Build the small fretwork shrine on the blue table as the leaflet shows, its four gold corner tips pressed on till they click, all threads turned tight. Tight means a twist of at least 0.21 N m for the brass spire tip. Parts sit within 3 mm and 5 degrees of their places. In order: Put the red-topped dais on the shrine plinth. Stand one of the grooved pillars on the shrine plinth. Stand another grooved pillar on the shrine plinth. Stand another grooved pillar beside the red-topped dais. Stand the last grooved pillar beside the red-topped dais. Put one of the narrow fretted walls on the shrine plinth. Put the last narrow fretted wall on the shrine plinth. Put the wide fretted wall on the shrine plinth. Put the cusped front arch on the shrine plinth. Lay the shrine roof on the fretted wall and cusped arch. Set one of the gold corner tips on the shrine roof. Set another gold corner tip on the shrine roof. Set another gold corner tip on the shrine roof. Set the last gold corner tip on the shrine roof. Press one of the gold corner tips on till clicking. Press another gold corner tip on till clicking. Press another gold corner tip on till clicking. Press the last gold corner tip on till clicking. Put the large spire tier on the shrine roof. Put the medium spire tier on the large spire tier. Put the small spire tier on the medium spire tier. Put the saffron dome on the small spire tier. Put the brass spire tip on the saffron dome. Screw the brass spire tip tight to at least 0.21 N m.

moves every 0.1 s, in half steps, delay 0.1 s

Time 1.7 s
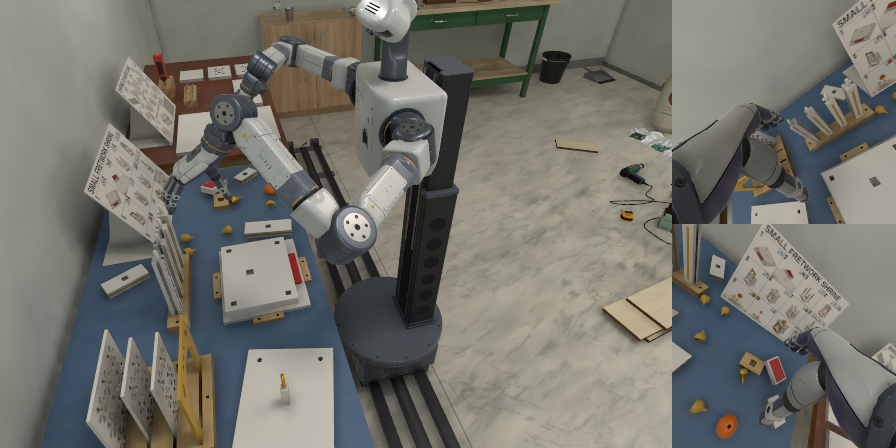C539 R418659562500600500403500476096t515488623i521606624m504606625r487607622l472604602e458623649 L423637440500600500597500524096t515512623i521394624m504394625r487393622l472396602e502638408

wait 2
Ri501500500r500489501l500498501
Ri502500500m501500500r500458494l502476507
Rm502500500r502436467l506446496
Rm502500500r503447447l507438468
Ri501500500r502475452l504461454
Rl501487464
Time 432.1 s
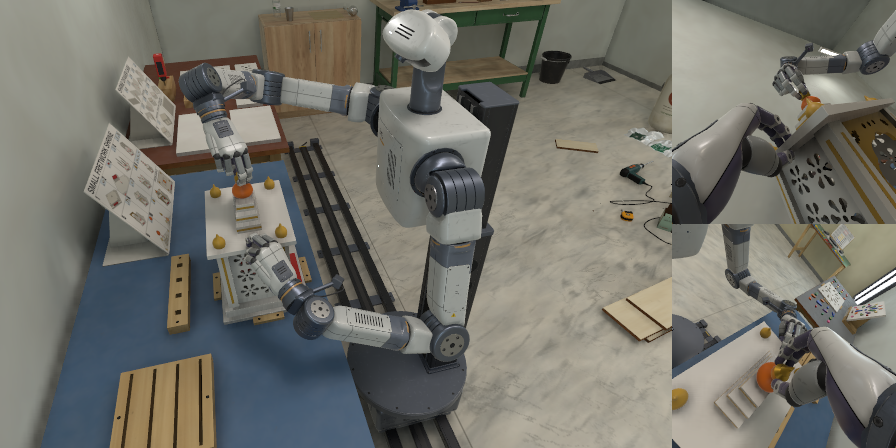C539 R441638464501600500554500416018t515531624i524564625m505564625r490540562l479540556e448619554 L450667433432526569518597481007t515461624i524440625m506439624r490457556l478458551e559710403

R500498500499570502500r500500497l500500498
R501498503499580502500e519466553
R502498501500582500500r500501498l500501498
R500500500500582500500
R500500500500580500500
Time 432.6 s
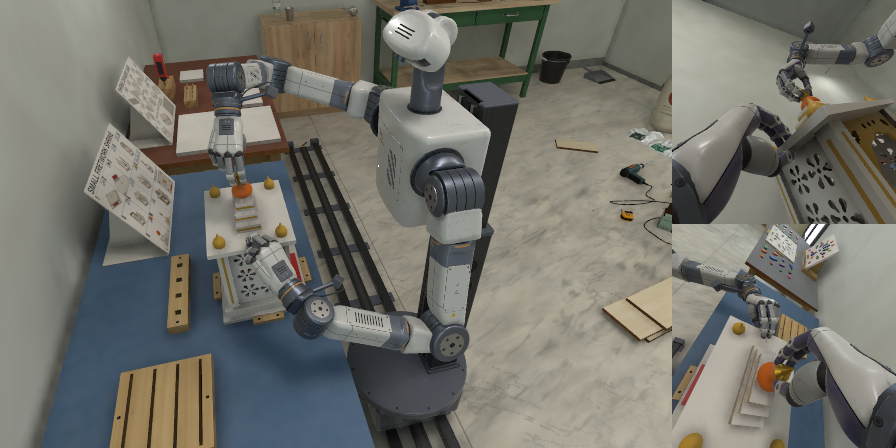C539 R441638464500600500496500400018t513531624i525563625m505564625r491540558l479540553e452613564 L450667433432526569518597481007t515461624i524440625m506439624r490457556l478458551e559710403

R500498500500576500500t507534484r499501499l500501499
R500498500500570500500
R498498499500566500500e510456491
R497500501500562500500t509534484r500501499l500501499
R499500502500556500500
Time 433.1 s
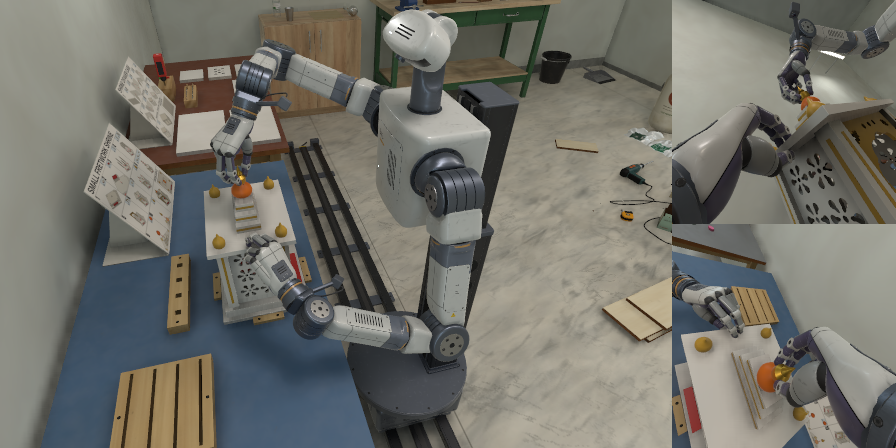C539 R441638464500600500439500421017t511531624i525562625m505565625r490541557l478542552e455604566 L450667433432526569518597482007t515461624i524439625m506439624r490457556l478458551e559710403

R499500502500552500500
R497498501500548500500
R497498501502546501500
R497500501502544501500t512535484i496482493r500501499
R499500502503542499500e504472465
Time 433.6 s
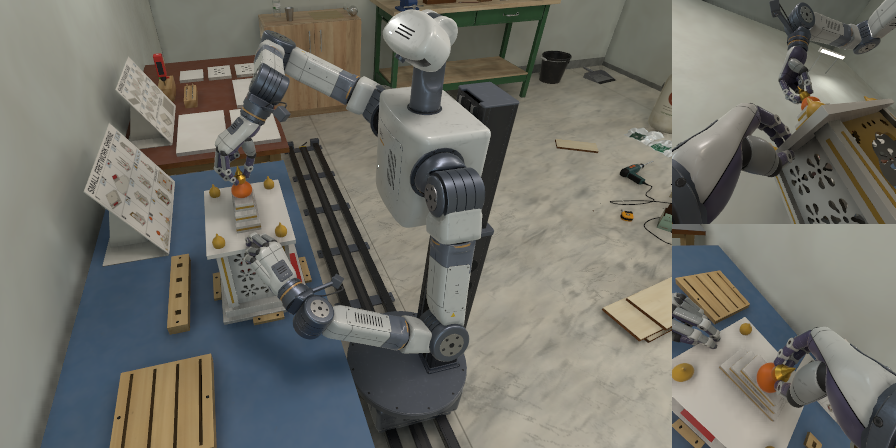C539 R441638464500600500412499452017t510531623i525562625m505565625r490542556l478542551e455596560 L450667433433526569518597482007t515461624i524439625m506439625r490457556l478458551e559710403

R497500503501540498500
R497498503500532500500
R499498504500518500500t515535484
hold
Rt517535483i494482492
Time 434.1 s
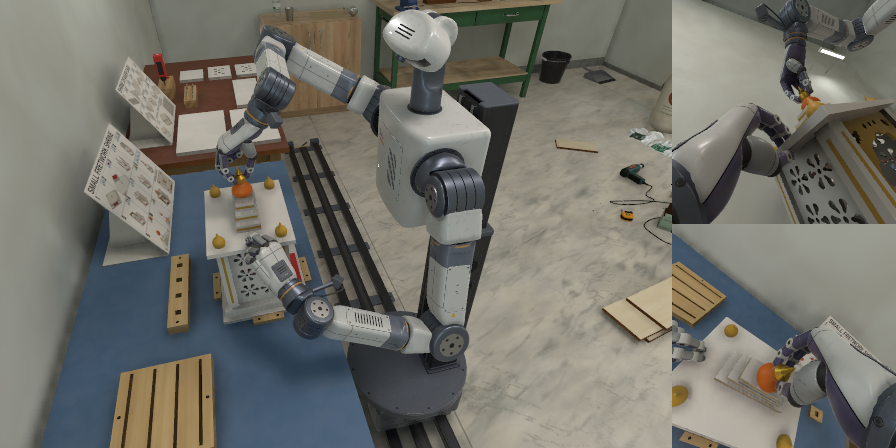C539 R441638464500600499403499474016t508531623i526561625m505564625r490543555l478542551e456592554 L450667433433526569518597482007t515461624i524439625m506439625r490457556l478458551e559709403

hold
R497500501
Rt515529489i497485494m501485494 Lt503472487i498512496m499513494
Rt505512497i499493498m501494498 Lt501489496i499504499m500505498
Rt499499500i501500500m500501500 L503498499t500501500i500499500m500499500
Rt499498500i500503500m499503500 L503498499t500503500i500497500m500497500
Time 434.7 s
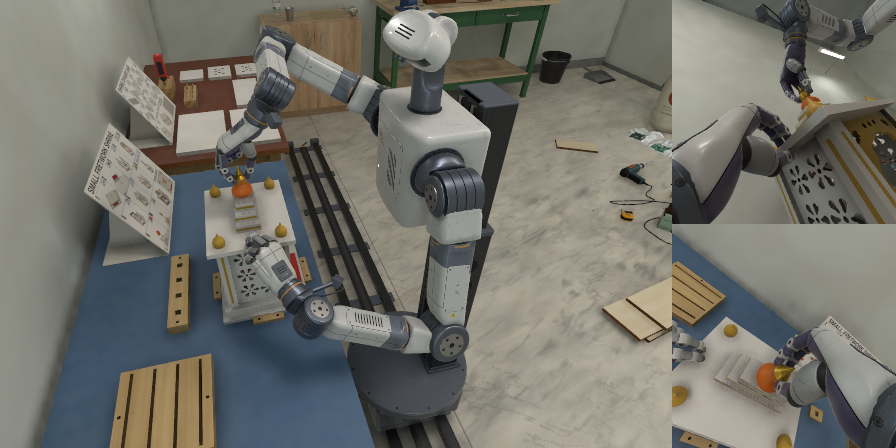C539 R441638464500600499403499474018t510530624i525562625m505564625r490543555l478542551e456592554 L450667433432526569518597481007t515462624i524439625m506439625r490457556l478458551e559709403

Rt500496499i500505500m499505500 Lt500504500i500495500m500495500
Rt503488500i499513500m500512500r500499502l500500502 Lt500515499i500487500m500487500r500502503l500500502
R502498501t505487500i498512500m501509500r500498506l501498505 L501500498t500517499i500491500m500491500r500502507l501502505
R502480501t505492501i498508500m502506500r500498504l501497506 L514500486t500512500m500494501l501503505
R500460500t503499500i499502500r500499507l500499503 L528500470t500504501i500499501r500501503l501502505
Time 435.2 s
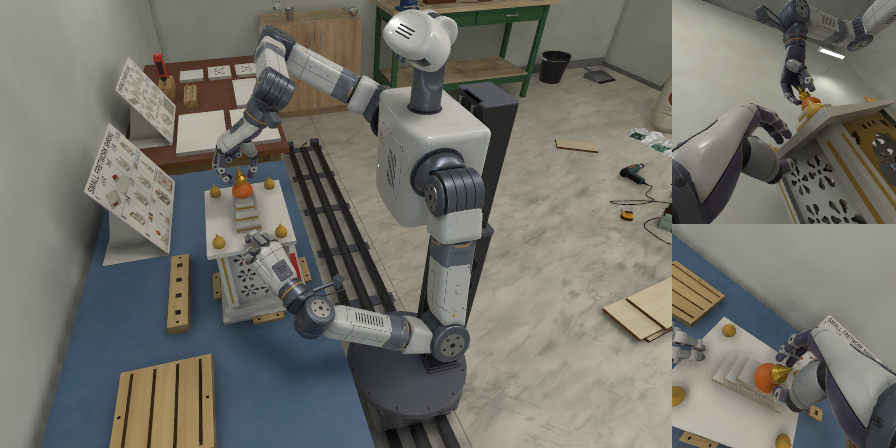C539 R441637464500600500403500475040t511519624i525574625m504574625r490542558l478542553e456592554 L451667433433526569518596481032t515475624i524429625m506428625r490459559l478458553e559709403

R501446498i500499500l500500502 L539498461t500499501r500500502l500500503
R503446499t501502500r500500504l500500502 L539498463r500500502l500500502
R503464499r500500502 L524500474l500500502
Rr500500502 Lr500500502
Rl500500501 Lr500500502
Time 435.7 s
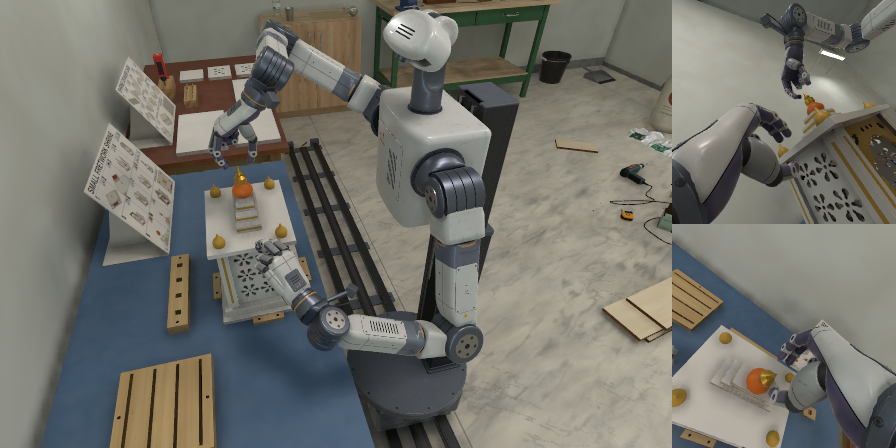C539 R441626464500600500403500475042t515518624i524575625m506575625r490541565l478540558e458588553 L459666425432526569518596481037t515479625i524427626m506427626r490460564l478460558e566708401

hold
R500500500
Rl501499501
R499498502 L501498498
R496486511e507492511 L501494490495500496500
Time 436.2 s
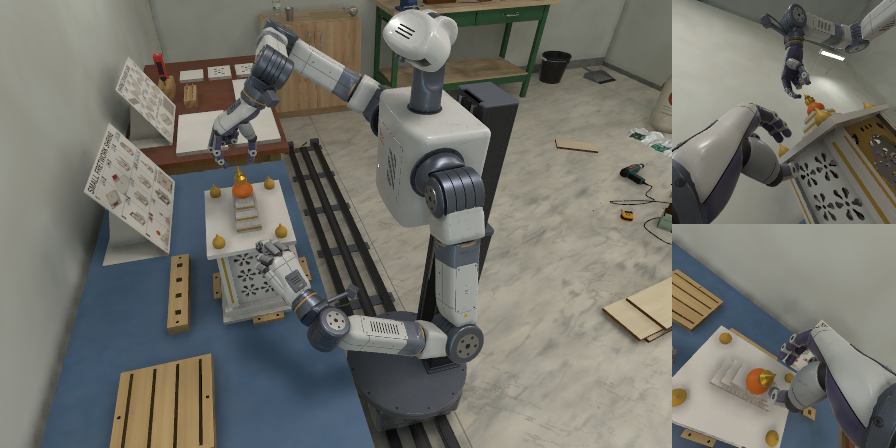C539 R441626464500600500403500475042t515518624i524575625m506575625r490541566l478540559e458588553 L458666425433526569518596481037t515479625i524427626m506427626r490460566l479460559e566708401

R493476527500498500500e512492527 L502490475489498490500
R486488559500492500500e512508562 L504482459481496481500
R477512589500488500500 L506476447475496474500
R471530611500488500500 L504474440470494470500
R470534615500488500500 L502474441470494470500
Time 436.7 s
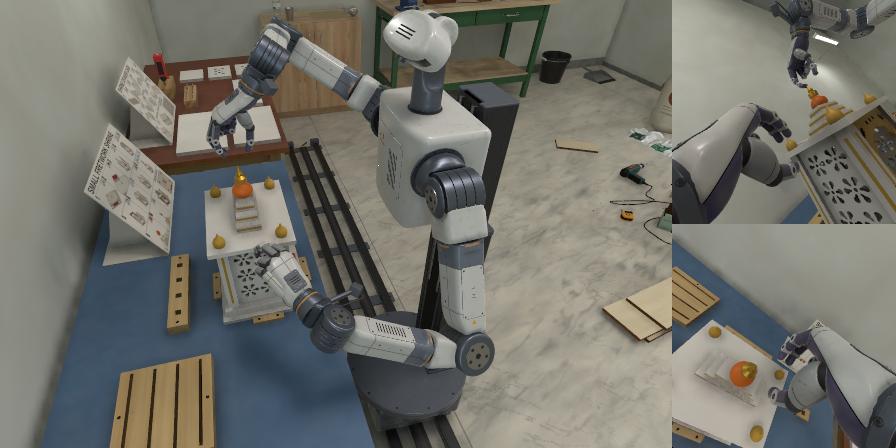C539 R438625474500600500404500471042t515518624i524575625m506575625r490541566l479539559e460590565 L459664417435542564530591471037t515479625i524427626m506427626r490460566l479460559e568701386

R471534611501488498500 L502474439472494471500e507406396
R472534609501488498500 L505474438472494471500
R472534609500488500500e553556597 L505476438472494471500
R471534611500488500500e561552592 L502476439473494469500
R471534611500486500500e566550583 L500476439473496469500
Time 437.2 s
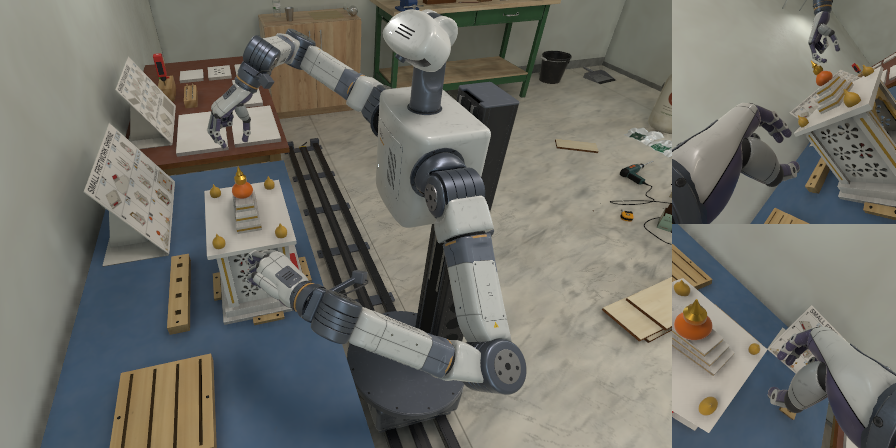C539 R431633502500600500408500461042t515518624i524575625m506575625r490541566l479539559e469605592 L461659401448571546553570453036t515479625i524427626m506427626r490460566l479460559e570678361

R471534611500486500500 L502476441471496468500
R470534610502488501500 L502476439473494469500
R472534609502488501500 L502476439473494467500
R472532609500488500500 L500478439473494467500
R473532607500488500500 L501478437473494467500
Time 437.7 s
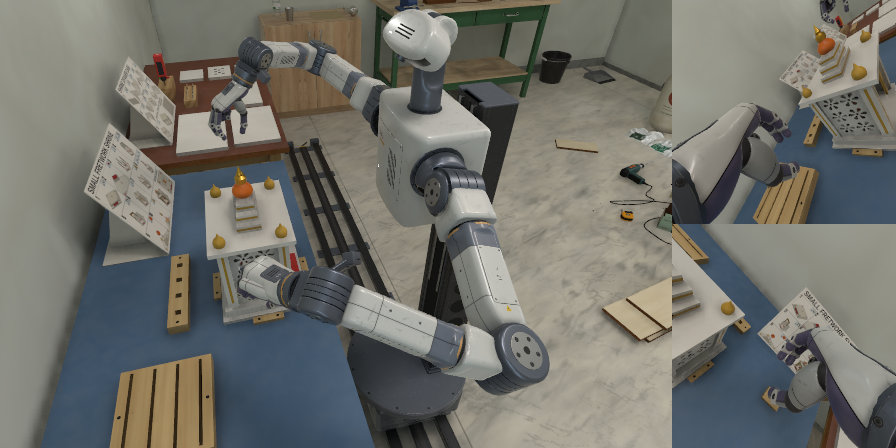C539 R423642530500600500413500451042t515518624i524575625m506575625r490541566l479539559e486617610 L462654385469592525571540442036t515479625i524427626m506427626r490460566l479460559e566652349

R474528591500490500500 L500478439475494468500
R480522567500492500500 L499480442475496468500
R489512536 L500482451478496473500
L500486464484498479500
R502500501 L500492481491498488500
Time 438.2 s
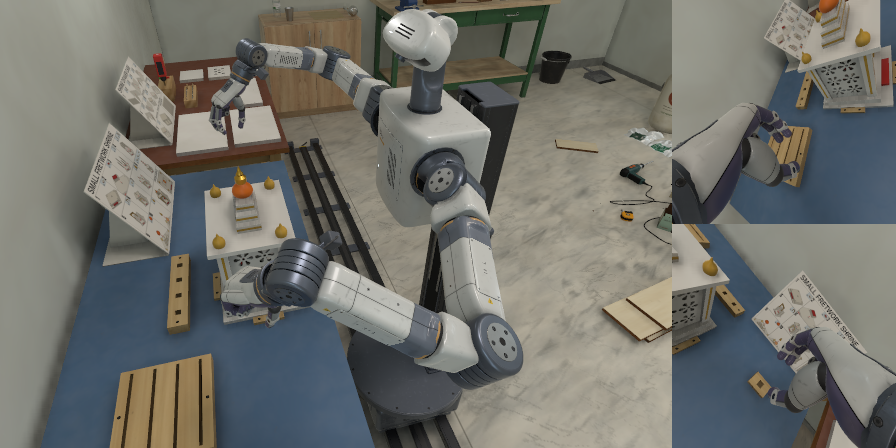C539 R418648550500600500417500444042t515518624i524575625m506575625r490541566l479539559e496624617 L464649369495600504580506441036t515479625i524427626m506427626r490460566l479460559e552645347

hold
L501500498
hold
hold
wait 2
R498500499 L498502499
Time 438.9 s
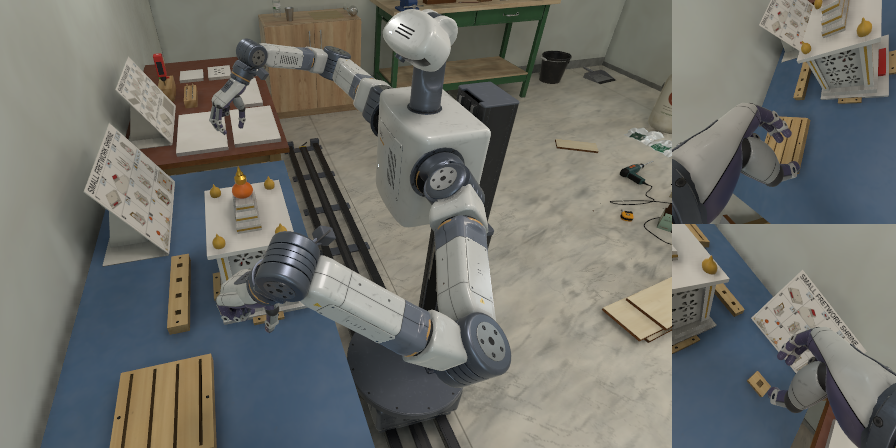C539 R418648551500600500417500444042t515518624i524575625m506575625r490541566l479539559e496624617 L464648366500600500581500441036t515479625i524427626m506427626r490460566l479460559e549645347

hold
hold
hold
hold
hold
hold
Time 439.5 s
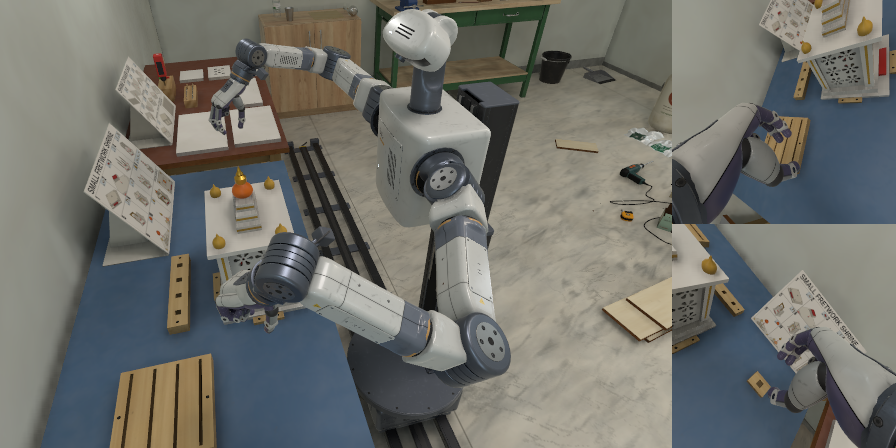C539 R417648551500600500417500444042t515518624i524575625m506575625r490541566l479539559e496624617 L464648366500600500581500441036t515479625i524427626m506427626r490460566l479460559e549645347

hold
hold
hold
hold
hold
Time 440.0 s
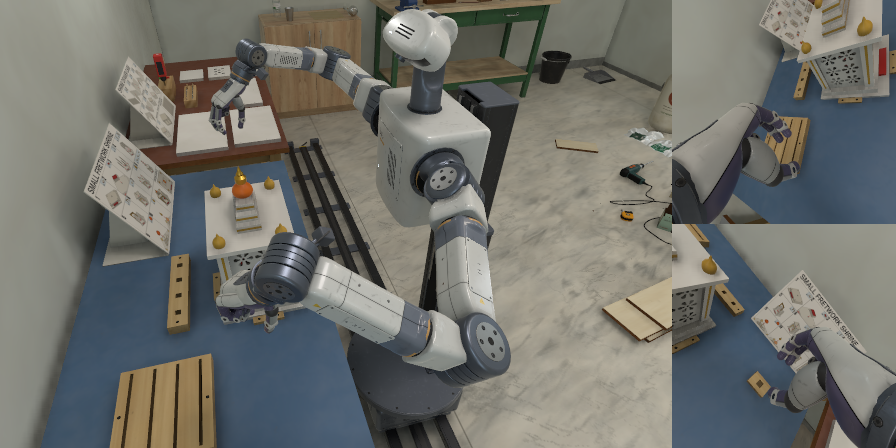C539 R417648551500600500417500444042t515518624i524575625m506575625r490541566l479539559e496624617 L464648366500600500581500441036t515479625i524427626m506427626r490460566l479460559e549645347

done
